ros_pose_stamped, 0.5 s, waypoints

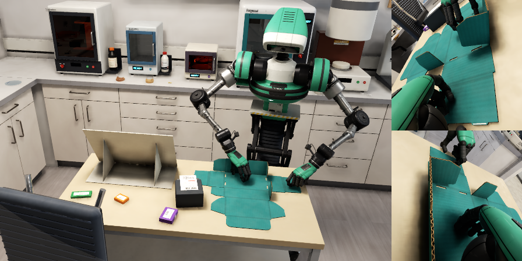R 460 -123 857, 1 0 -100, 38 92 0, 59, tips 15 12 124, 20 86 125, 4 86 125, -13 87 121, -28 89 109. L 447 156 838, 5 -6 -100, -57 82 -8, 28, tips 17 -17 107, 16 -77 107, 6 -44 74, -10 -40 66, -21 -39 60. Base. Camera 1912 16 1818, -87 -22 -45, -26 96 3
right_pose: {position: {x: 0.4599, y: -0.1227, z: 0.8569}, orientation: {x: 0.195, y: 0.981, z: 0.000, w: 0.004}}
right_gripper: {position: 0.0586}
right_thumb: {thumb_x: 0.0148, thumb_y: 0.0124, thumb_z: 0.1239}
right_index: {index_x: 0.0203, index_y: 0.0856, index_z: 0.1253}
right_middle: {middle_x: 0.0043, middle_y: 0.0863, middle_z: 0.1247}
right_ring: {ring_x: -0.0130, ring_y: 0.0870, ring_z: 0.1214}
right_little: {little_x: -0.0278, little_y: 0.0891, little_z: 0.1093}
left_pose: {position: {x: 0.4472, y: 0.1559, z: 0.8380}, orientation: {x: -0.297, y: 0.954, z: -0.036, w: 0.014}}
left_gripper: {position: 0.0280}
left_thumb: {thumb_x: 0.0167, thumb_y: -0.0174, thumb_z: 0.1066}
left_index: {index_x: 0.0163, index_y: -0.0771, index_z: 0.1074}
left_middle: {middle_x: 0.0065, middle_y: -0.0436, middle_z: 0.0743}
left_ring: {ring_x: -0.0095, ring_y: -0.0405, ring_z: 0.0660}
left_little: {little_x: -0.0212, little_y: -0.0387, little_z: 0.0597}
base: {forward: 0.0000, left: 0.0000, turn_left: 0.000}

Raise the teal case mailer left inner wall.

right_pose: {position: {x: 0.4565, y: -0.1279, z: 0.8367}, orientation: {x: 0.194, y: 0.981, z: -0.016, w: -0.003}}
right_gripper: {position: 0.0643}
right_thumb: {thumb_x: 0.0150, thumb_y: 0.0077, thumb_z: 0.1247}
right_index: {index_x: 0.0205, index_y: 0.0866, index_z: 0.1258}
right_middle: {middle_x: 0.0044, middle_y: 0.0860, middle_z: 0.1252}
right_ring: {ring_x: -0.0130, ring_y: 0.0872, ring_z: 0.1214}
right_little: {little_x: -0.0277, little_y: 0.0891, little_z: 0.1093}
left_pose: {position: {x: 0.4499, y: 0.1472, z: 0.8365}, orientation: {x: -0.296, y: 0.954, z: -0.036, w: 0.013}}
left_gripper: {position: 0.0288}
left_thumb: {thumb_x: 0.0155, thumb_y: -0.0163, thumb_z: 0.1067}
left_index: {index_x: 0.0162, index_y: -0.0766, index_z: 0.1077}
left_middle: {middle_x: 0.0060, middle_y: -0.0435, middle_z: 0.0749}
left_ring: {ring_x: -0.0096, ring_y: -0.0405, ring_z: 0.0656}
left_little: {little_x: -0.0210, little_y: -0.0386, little_z: 0.0597}
